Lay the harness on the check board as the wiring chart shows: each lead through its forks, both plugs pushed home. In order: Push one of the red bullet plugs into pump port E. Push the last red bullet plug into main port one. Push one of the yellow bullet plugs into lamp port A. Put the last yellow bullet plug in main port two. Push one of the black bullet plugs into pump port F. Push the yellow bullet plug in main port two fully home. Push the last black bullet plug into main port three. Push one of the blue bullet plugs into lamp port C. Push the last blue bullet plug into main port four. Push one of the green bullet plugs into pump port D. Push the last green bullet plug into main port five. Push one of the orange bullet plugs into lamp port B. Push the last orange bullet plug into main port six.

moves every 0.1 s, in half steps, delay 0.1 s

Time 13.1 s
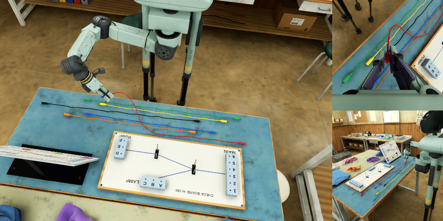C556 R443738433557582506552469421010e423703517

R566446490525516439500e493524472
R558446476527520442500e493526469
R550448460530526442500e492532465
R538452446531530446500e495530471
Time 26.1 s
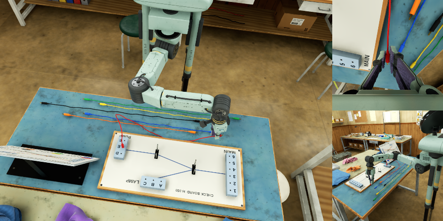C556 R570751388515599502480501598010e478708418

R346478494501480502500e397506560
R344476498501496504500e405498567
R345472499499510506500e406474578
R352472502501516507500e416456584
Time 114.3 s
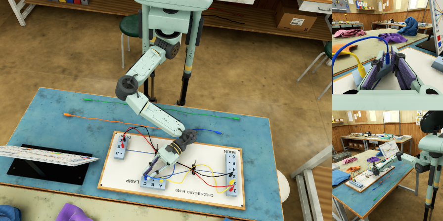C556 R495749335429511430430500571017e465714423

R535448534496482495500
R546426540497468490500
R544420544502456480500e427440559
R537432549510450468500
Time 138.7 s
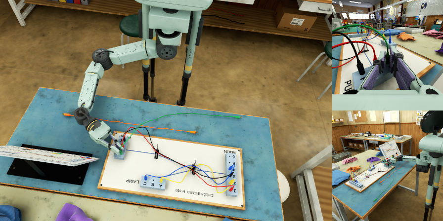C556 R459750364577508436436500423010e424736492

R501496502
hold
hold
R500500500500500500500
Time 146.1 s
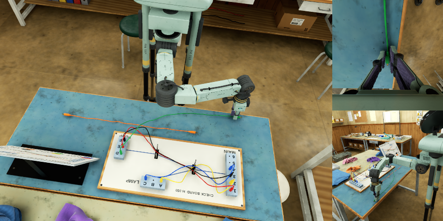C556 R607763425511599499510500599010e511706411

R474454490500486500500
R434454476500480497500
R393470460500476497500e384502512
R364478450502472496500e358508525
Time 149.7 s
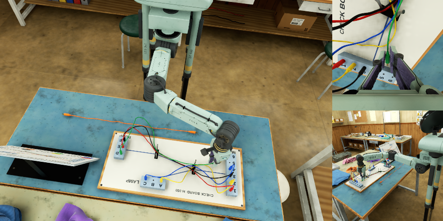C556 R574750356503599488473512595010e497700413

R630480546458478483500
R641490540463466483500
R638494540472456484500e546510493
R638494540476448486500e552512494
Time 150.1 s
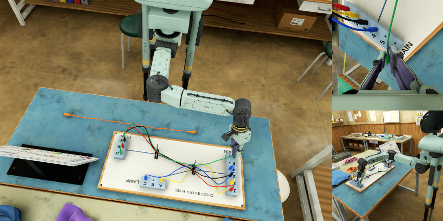C556 R602747366520592465455540580010e504700412

R619494535474448490500e542506497
R549490522460456504500
R464486503443468518500
R415484494434474523500
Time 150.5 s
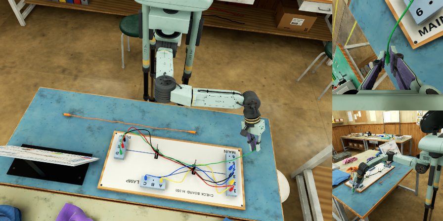C556 R613745371530580448433557548010e505697413

R410486493436476526500
R413486494433478529500e429456524
R415484494433478529500e435456527
R415484494435478527500e429488524
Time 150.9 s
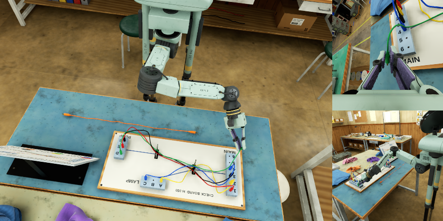C556 R595742369529553420417555506010e489689418

R418484491435476527500e422514522
R451490481440474531500
R482494465445472537500
R506498459455474537500e496502501
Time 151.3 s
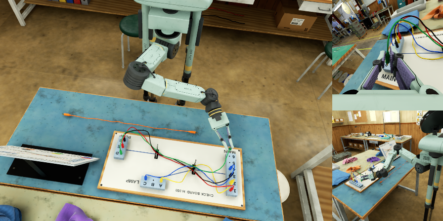C556 R583740367536526410410534474010e478690421

R511502460462476533500
R509510470472482525500
R507514477480488519500
R504516486489492512500
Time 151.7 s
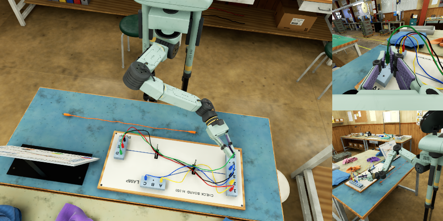C556 R585741359546512412411505455010e478690421

R502514496
R500508500
hold
hold
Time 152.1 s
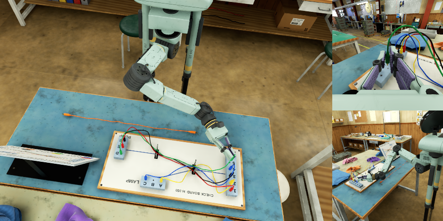C556 R586743358547511413412500452010e479692420

hold
R499508498
R497518497
R499520498
R499514498
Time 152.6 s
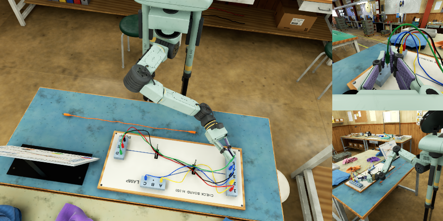C556 R585746358547511413412500452010e479693420

R500510500
R500510500
R500514500
R500518500500500500500
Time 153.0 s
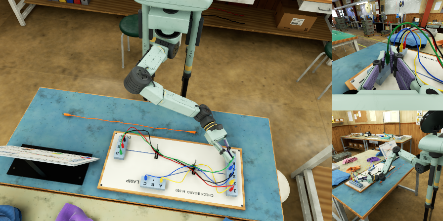C556 R585748358547510412412500452010e479695419

R500522500
R500526500
R502528499
R502530499
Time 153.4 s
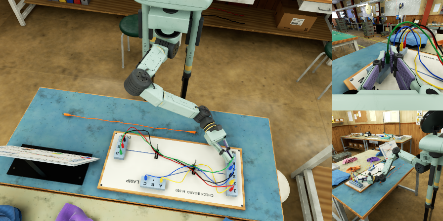C556 R585750358547508412412500452011e479699418

R500524500
hold
hold
R500510500
R500498500
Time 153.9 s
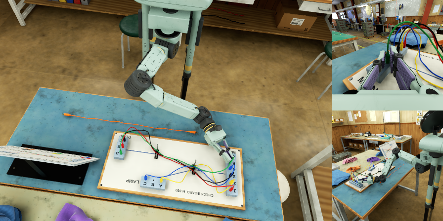C556 R585750358547507412412500453010e479700418

R500496500
hold
hold
R500496500500500500510
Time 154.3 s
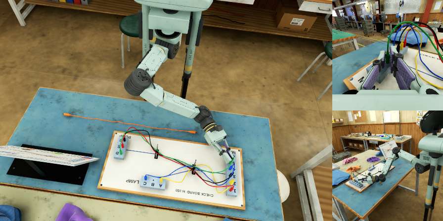C556 R586750358547510412412500453010e479697419

R500496500500500500506
hold
hold
R496494511502498499500e494488505
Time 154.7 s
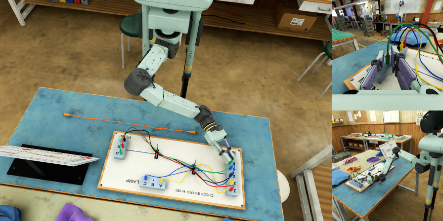C556 R586749358547510412412500453017e479697419

R490478532505494496500e477474516
R478454549510488490500e448460534
R464432557516478482500e398466562
R442426555522470480500e359482593
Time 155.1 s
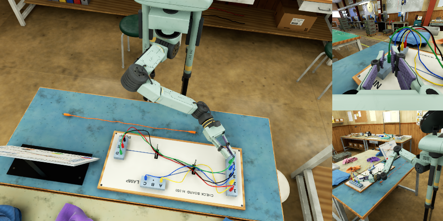C556 R583745363551512415414505449017e474692422

R414432549525464483500
R393448543524464488500
R378462537522466495500
R370470533518468503500
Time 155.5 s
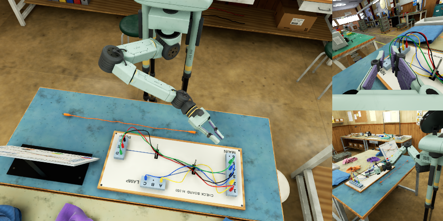C556 R564730375573519434431526432017e439688454

R364472533516470510500
R365476537513472516500
R365478537508472519500
R368480537505472522500
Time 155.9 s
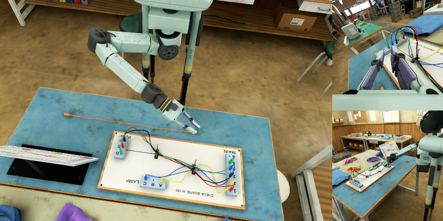C556 R540725382581530450442529424017e429688476

R365482540503474523500
R366488541502476524500
R365492543499476527500
R368496540499478527500e501490546
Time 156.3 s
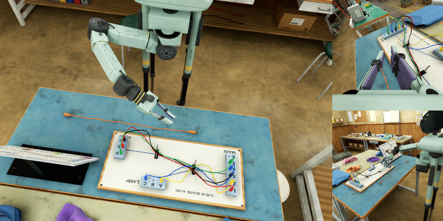C556 R508722392582547467454521414017e425689497

R367500539499480527500e505484537
R365504540497480528533e504486530
R365508540498480530500e503490523
R364514538500480531500e505488516
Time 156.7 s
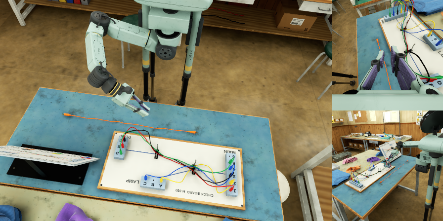C556 R481722400575562477463511408019e425686505

R361518535498482532500e506486511
R364522533498484532500e504488505
R365528530499484534500e496510498
R363532528502486537500e494516492
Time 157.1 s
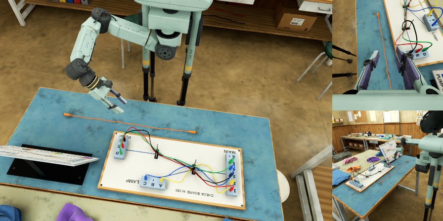C556 R452726408562577484473502404050e426686507

R365534524502488537500e498506491
R366534521503490539500e501492486
R364534520504492540500e503488485
R365532517506492542500e505484483
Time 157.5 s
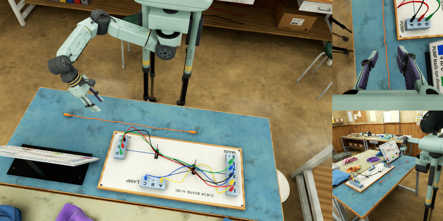C556 R428732413544589489480498402050e425687505

R363530518507492543500
R375526517508494542500
R385526514508496542500
R408528510508496535500
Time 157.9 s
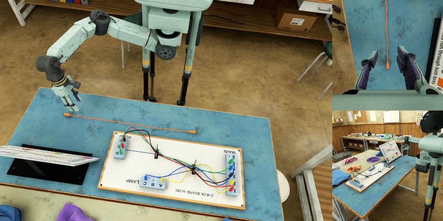C556 R397738417514599496487498401050e426684501

R435530506506498526500
R466530502505500516500
R487520500
R500510500
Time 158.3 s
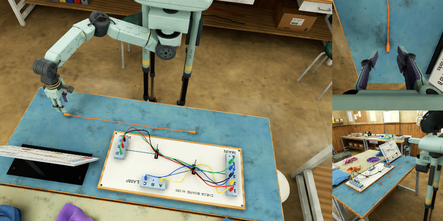C556 R386744418499600500488500401050e426685499

R503504500
R502504499
R500502500499500498500
R500500500
